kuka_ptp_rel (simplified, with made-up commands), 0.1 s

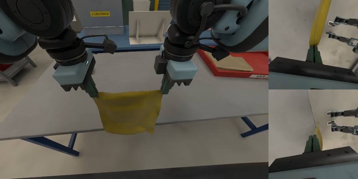R joints 141 34 -88 116 -68 94 -8, 404 -113 252, 1 0 -100, -100 -3 -1, 3. L joints 135 36 -82 117 110 -96 -5, 404 115 250, 1 -5 -100, -100 -2 -1, 2. Torso joints 383. Base. Head -3 48. Camera 201 -4 483, 67 -3 -74, -5 -100 0

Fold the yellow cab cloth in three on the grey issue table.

R: PTP_REL {A1 -1.02, A2 -0.31, A3 -0.74, A4 -1.20, A5 -1.45, A6 -0.52, A7 -1.14}
R: GRIP(3.9)
L: PTP_REL {A1 -0.22, A2 -0.16, A3 -1.76, A4 -1.25, A5 -1.16, A6 1.17, A7 -1.37}
L: GRIP(4.5)
